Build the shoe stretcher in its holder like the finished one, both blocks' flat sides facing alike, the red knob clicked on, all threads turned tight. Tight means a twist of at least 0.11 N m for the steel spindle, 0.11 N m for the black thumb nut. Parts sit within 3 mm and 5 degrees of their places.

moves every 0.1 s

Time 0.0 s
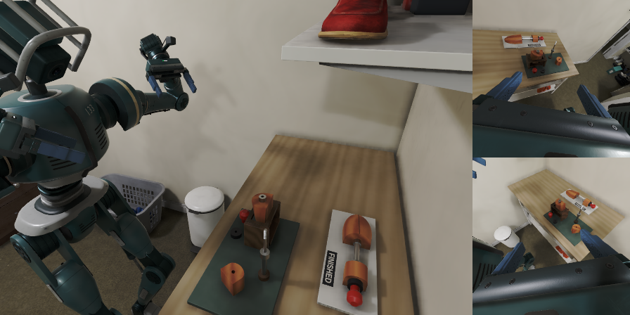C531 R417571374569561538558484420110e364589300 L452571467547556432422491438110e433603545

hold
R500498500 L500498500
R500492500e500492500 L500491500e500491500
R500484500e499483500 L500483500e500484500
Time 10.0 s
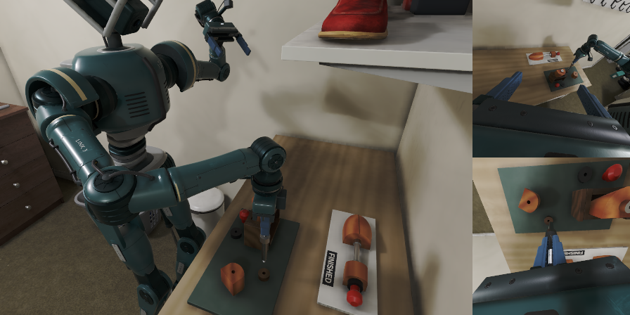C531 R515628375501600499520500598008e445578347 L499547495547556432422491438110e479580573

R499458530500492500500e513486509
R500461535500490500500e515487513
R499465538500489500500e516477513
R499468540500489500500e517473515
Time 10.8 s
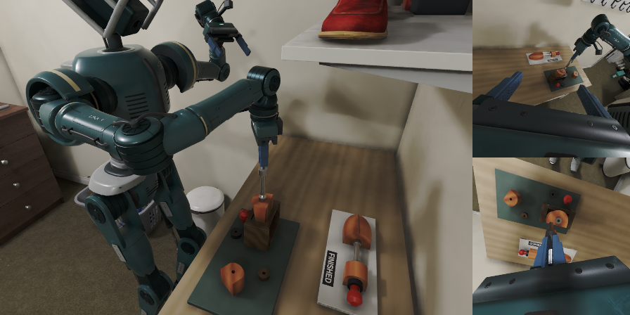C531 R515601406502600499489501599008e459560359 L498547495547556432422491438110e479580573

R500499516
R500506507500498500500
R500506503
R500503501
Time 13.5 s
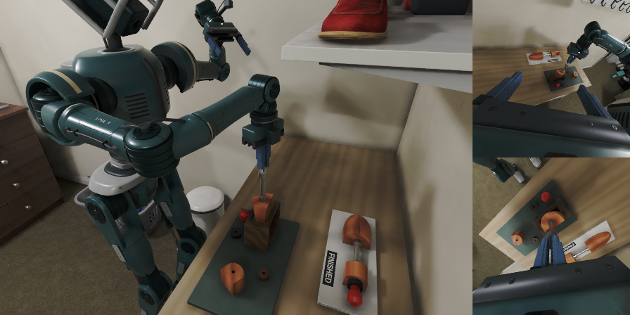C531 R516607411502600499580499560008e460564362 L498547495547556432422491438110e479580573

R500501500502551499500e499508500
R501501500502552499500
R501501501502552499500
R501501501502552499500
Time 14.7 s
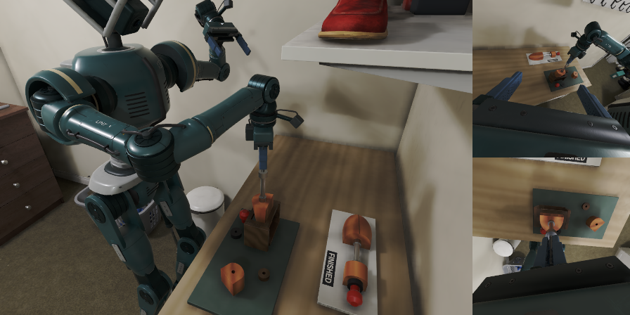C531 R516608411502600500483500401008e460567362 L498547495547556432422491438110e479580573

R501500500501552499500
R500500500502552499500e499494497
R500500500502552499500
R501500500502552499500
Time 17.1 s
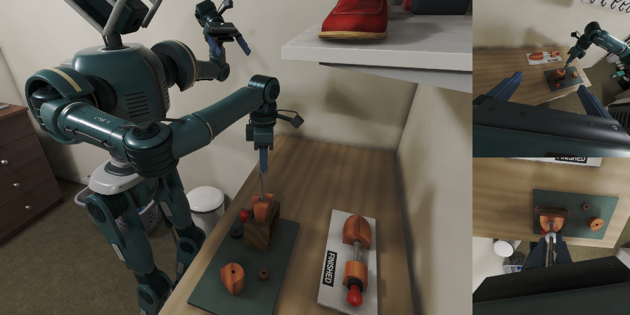C531 R516608411502600500503500400020e460564361 L498547495547556432422491438110e479580573

R500500500499446499500
R500500500498445499500
R500500500498445500500
R500500500499446500500
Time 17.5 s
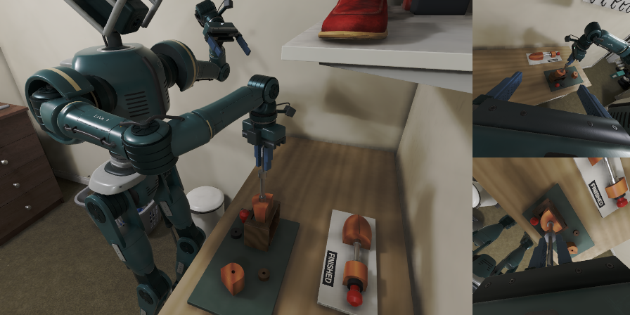C531 R516608411503600500576498435020e460563361 L498547495547556432422491438110e479580573

R500500500499446500500
R500500500498446500500
R500500500498446500500
R500500500499445500500
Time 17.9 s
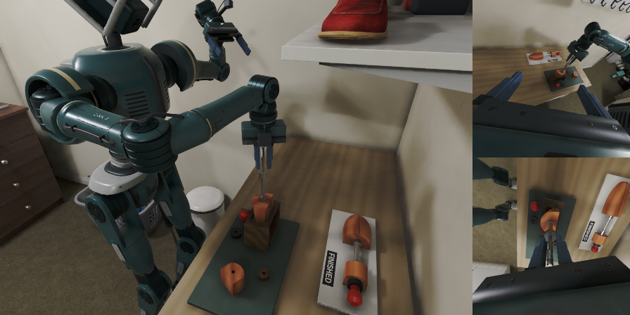C531 R516608411502600500599498512020e460562361 L499547495547556432422491438110e479580573

R500500500499445500500
R500500500499446500500
R500500500498446500500
R500500500498446500500
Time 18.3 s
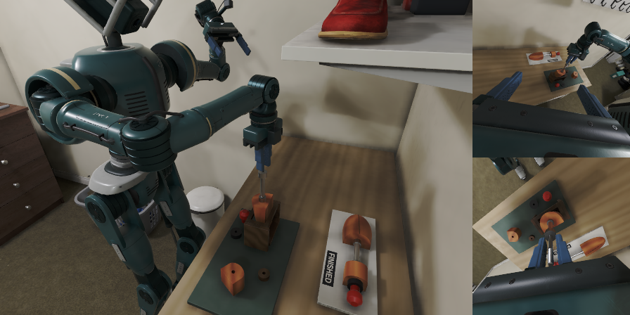C531 R516608411503600500557499582020e460561361 L499547495547556432422491438110e479580573

R500500500499445500500
R500500500499445500500
R500500500498446500500
R500500500498450500500
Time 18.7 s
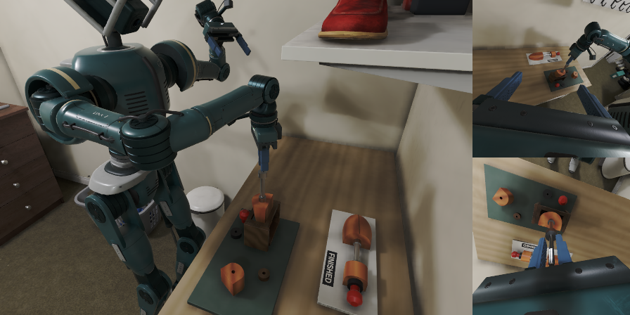C531 R516608411502600500479501598020e460560361 L498547495547556432422491438110e479580573

R501500500499469500500
R501500500500489500500
R500500500
hold
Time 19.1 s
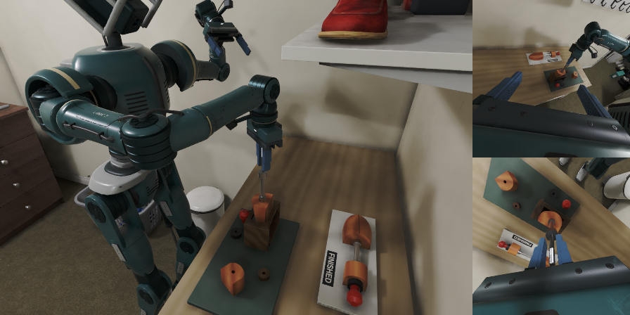C531 R516608411502600500461501592020e460560361 L499547495547556432422491438110e479580573

R500500500500501500480
R500500500500503500500
R500500500500509500500
R500500500501527500500
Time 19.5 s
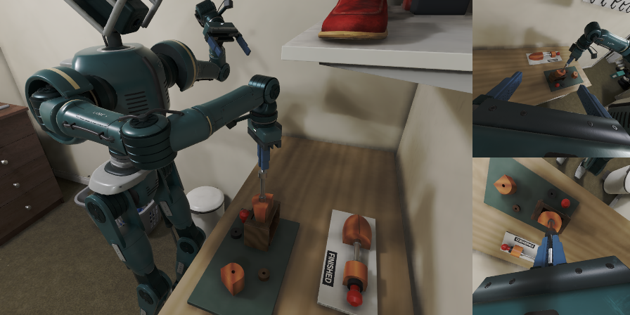C531 R516608411502600500472501596008e460560361 L498547495547556432422491438110e479580573

R500500500501545500500
R500500500501553500500
R500500500501555500500
R500500500502555500500e500505500
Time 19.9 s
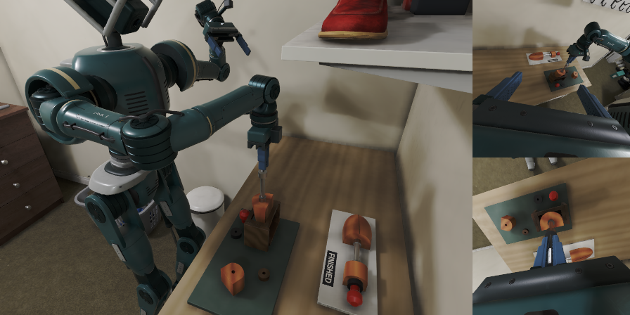C531 R516608411502600499550500587007e460560361 L498547495547556432422491438110e479580573

R500499500502554500500
R500499501502554499500
R500499501502555499500
R500499501502555499500
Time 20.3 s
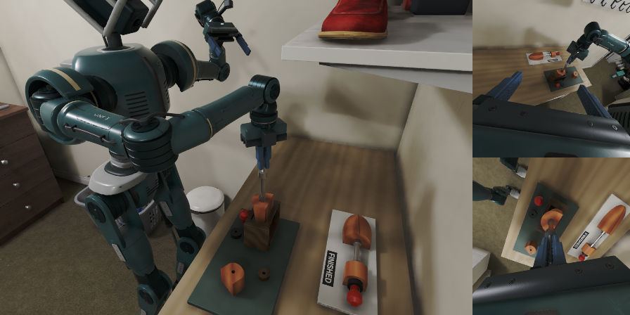C531 R516608411501600499598499521007e460562361 L498547495547556432422491438110e479580573

R501499501502555499500
R501499501502555499500
R501499501502554498500
R501499501502554498500
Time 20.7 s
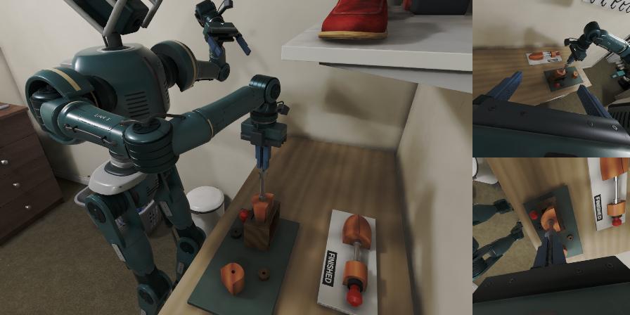C531 R516608411501600499581499442007e460562362 L498547495547556432422491438110e479580573

R502500500502555498500
R502500500502555498500
R501500500501555498500
R500499500501555499500
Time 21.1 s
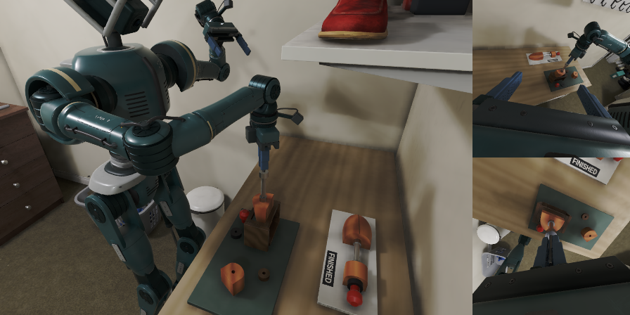C531 R516608411501600500511500401007e460563361 L498547495547556432422491438110e479580573

R500499500501555499500
R500499500501554499500
R501499500501554499500
R501499500501555499500e500507501
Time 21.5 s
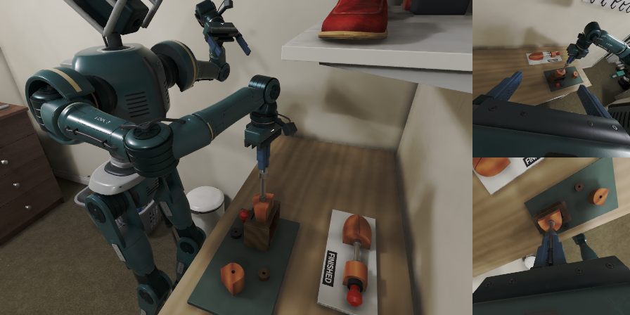C531 R516608411501600500433501425007e460564362 L498547495547556432422491438110e479580573

R501499500501555499500
R500499500502555499500
R500499500502555499500
R501499500501554499500
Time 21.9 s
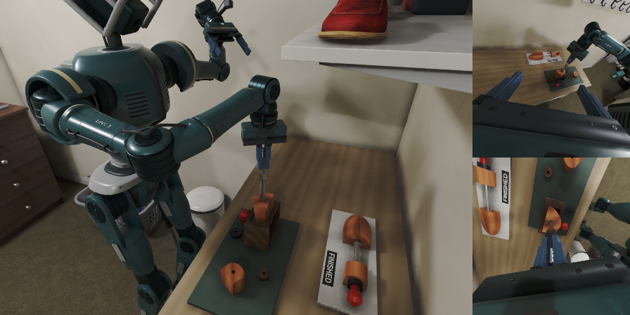C531 R516608411501600500400501500007e460567362 L498547495547556432422491438110e479580573

R501499501501550499500
R501499501501532499500
hold
hold
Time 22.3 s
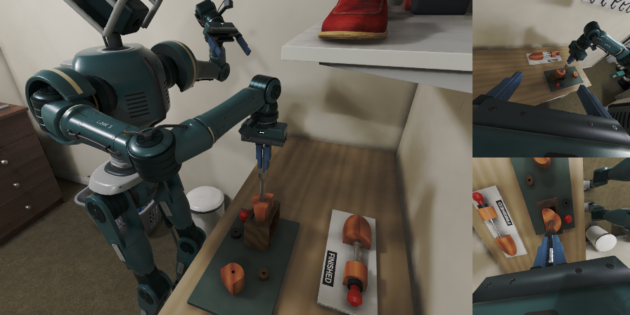C531 R516608411501600500407501537007e460568363 L499547495547556432422491438110e479580573

hold
R500500500500497498512
R500500500500491498500
R501500500500473499500
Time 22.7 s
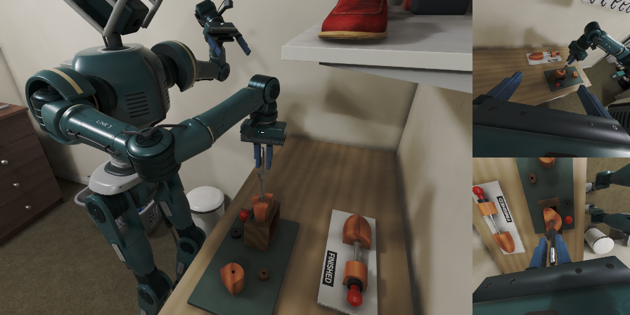C531 R516608411502600499403502526019e460568362 L498547495547556432422491438110e479580573

R500501500500455499500
R500501500499447499500
R500500500498446500500
R500500500498446500500
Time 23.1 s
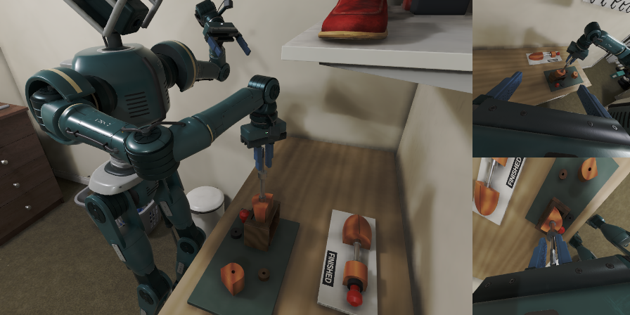C531 R516608411502600500414502449019e460566362 L498547495547556432422491438110e479580573

R500500500499445500500
R500500500499445500500
R500500500499446500500
R500500500498446500500
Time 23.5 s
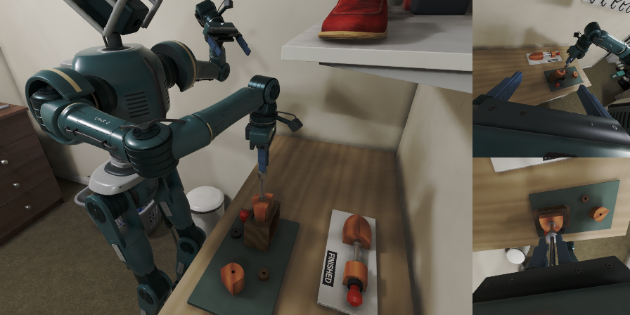C531 R516608411502600500481500402019e460564361 L498547495547556432422491438110e479580573

R500500500498445500500
R500500500499445500500
R500500500499446500500
R500500500499446500500
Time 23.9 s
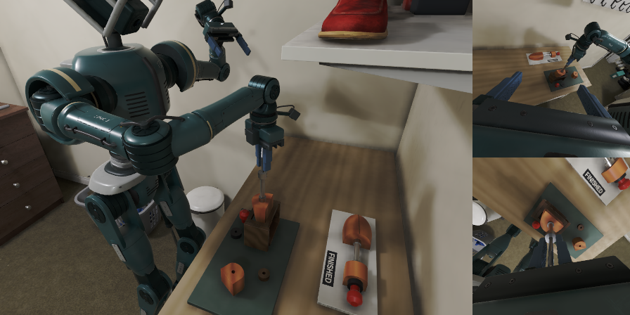C531 R516608411502600500560498420019e460563361 L498547495547556432422491438110e479580573

R500500500499445500500
R500500500499445500500
R500500500499445500500
R500500500499446499500
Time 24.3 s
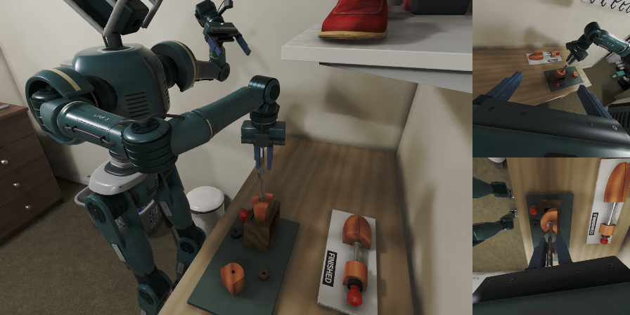C531 R516608411502600500600498491019e460562361 L498547495547556432422491438110e479580573

R500500500498446499500
R500500500498445500500
R500500500498445500500
R500500500499446500500
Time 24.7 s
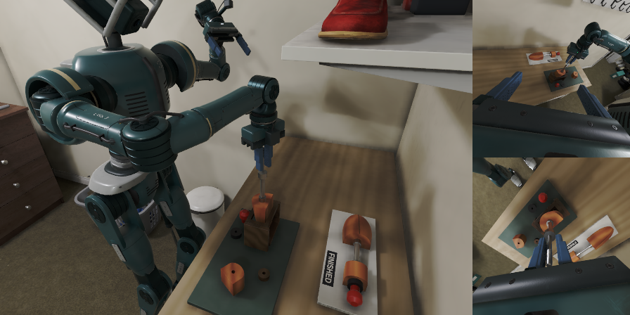C531 R516608411503600500573498568019e460561361 L499547495547556432422491438110e479580573

R500500500499446500500
R500500500498445500500
R500500500498445500500
R500500500498446500500
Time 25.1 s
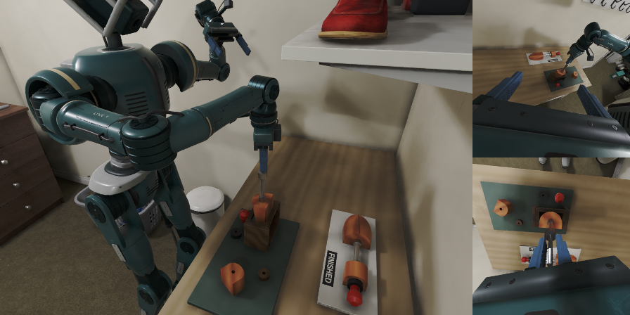C531 R516608411503600500498500600019e460560361 L498547495547556432422491438110e479580573

R500500500499450500500
R500499500499469500500
R500499500500489500500
R500500500500498500500
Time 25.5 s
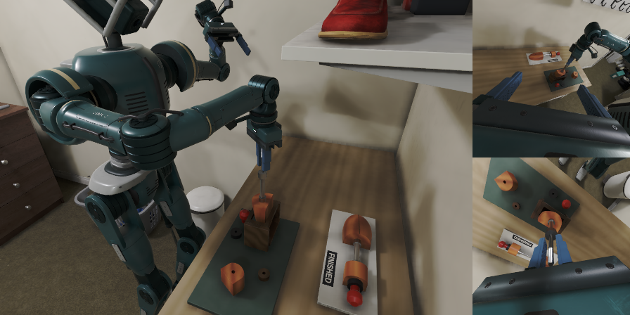C531 R516608411502600500461501592019e460560361 L498547495547556432422491438110e479580573

hold
R500500500500501500481
R500500500500503500500
R500500500500509500500
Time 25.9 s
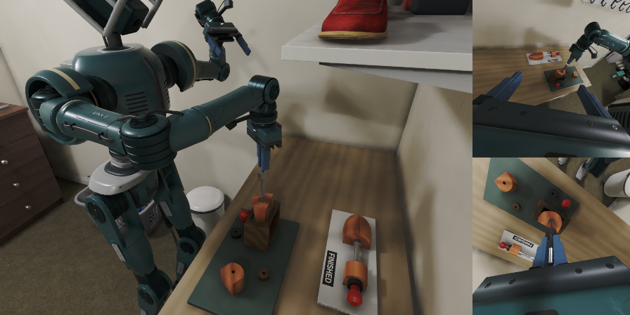C531 R516608411502600500464501593008e460560361 L498547495547556432422491438110e479580573

R500500500501527500500
R500500500501545500500
R500500500501553500500
R500500500501555500500
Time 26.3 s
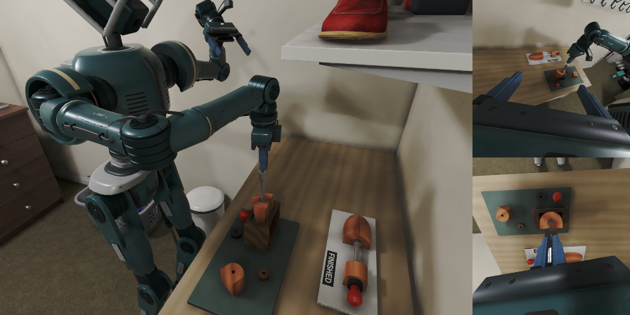C531 R516608411502600500531500595007e460560361 L499547495547556432422491438110e479580573

R500500500502555500500
R500500500502554500500e499506499
R500500501502554500500
R501500501502555499500
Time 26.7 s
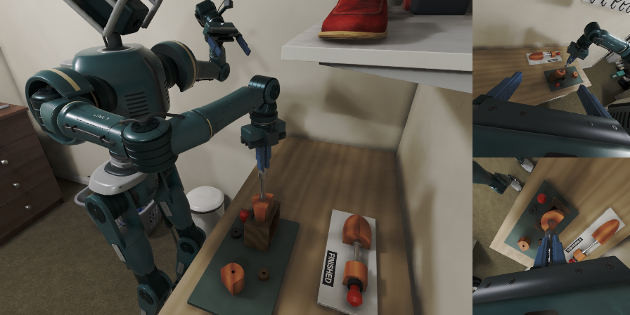C531 R516608411502600499591499541007e460562361 L498547495547556432422491438110e479580573

R501500501502555499500
R501500501502555499500
R501500501502554498500
R501500501502554498500
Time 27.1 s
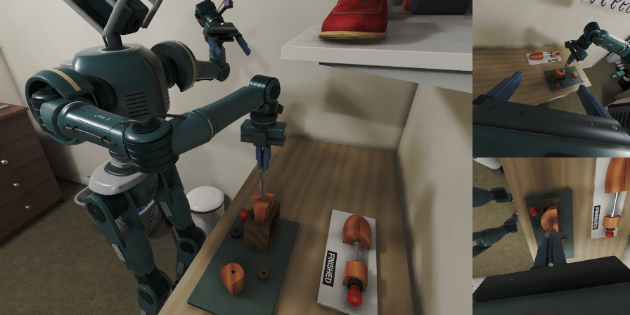C531 R516608411501600499592499460008e460562362 L498547495547556432422491438110e479580573

R502500501502555498500
R502500500502555498500
R501500500502555498500
R501500500501555498500
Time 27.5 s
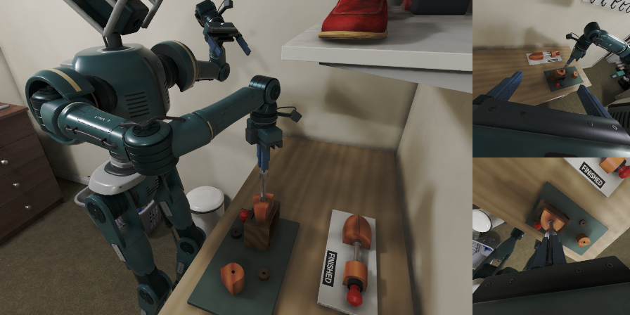C531 R516608411501600500531500405008e460563361 L498547495547556432422491438110e479580573

R501500500501555498500
R501500500501555499500
R501500500501554499500
R501500500501554499500
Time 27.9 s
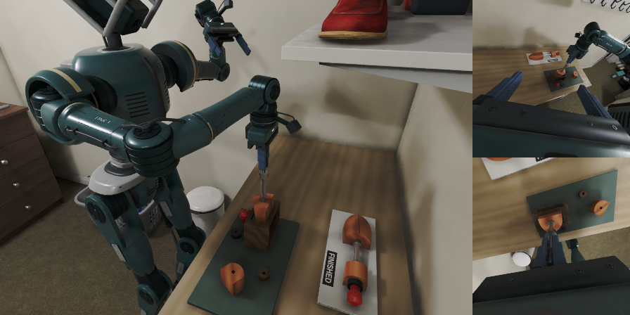C531 R516608411501600499450500413007e460564362 L498547495547556432422491438110e479580573

R501499500502555499500
R501499500502555499500
R500499500502554499500
R500499500502554499500
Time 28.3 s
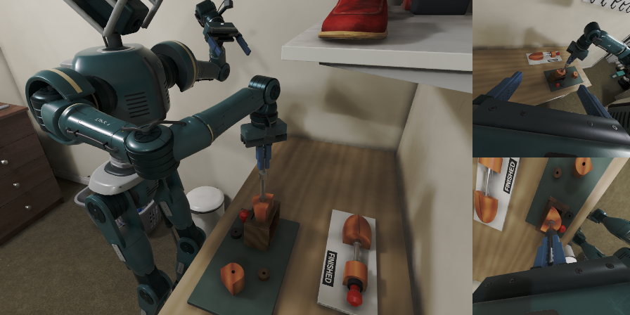C531 R516608411501600500402501479007e460566362 L499547495547556432422491438110e479580573

R501499500502555499500
R501499501501551499500
R501499501501531499500e500506501
R501499500501511498500
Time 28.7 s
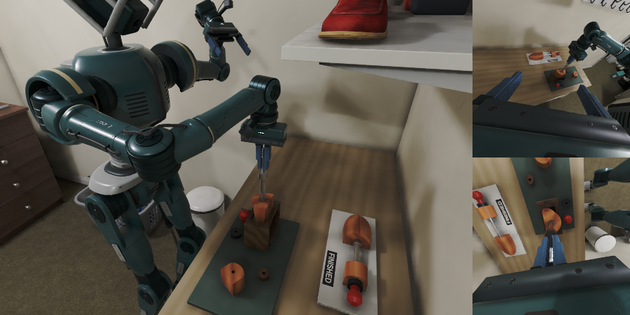C531 R516608411501600500407501537007e460567362 L499547495547556432422491438110e479580573

hold
hold
R501500501500497498512
R501500501500491498500
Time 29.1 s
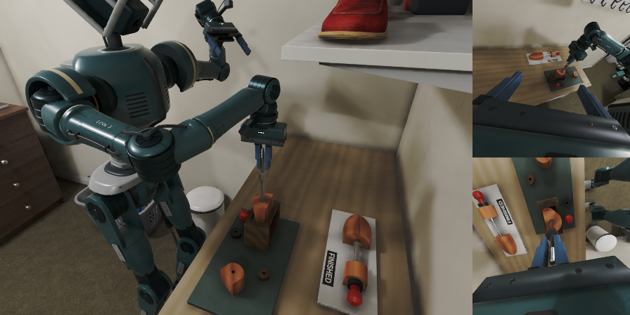C531 R516608411502600500406502534017e460568362 L498547495547556432422491438110e479580573

R500501500500474499500
R500501499499458500500
R500501500499451500500
R500500500499449500500
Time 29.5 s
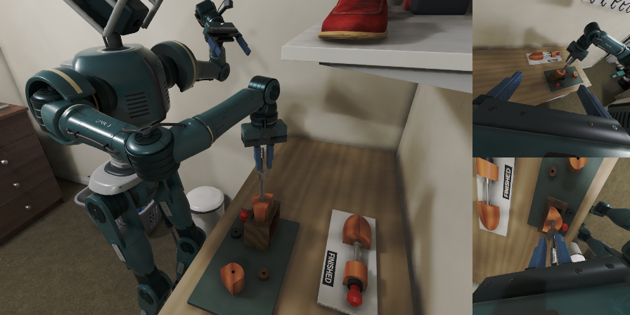C531 R516608411502600500404502472019e460567362 L499547495547556432422491438110e479580573

R500500500499449499500
R500500500499450499500
R499500500498450500500
R500500500498449500500
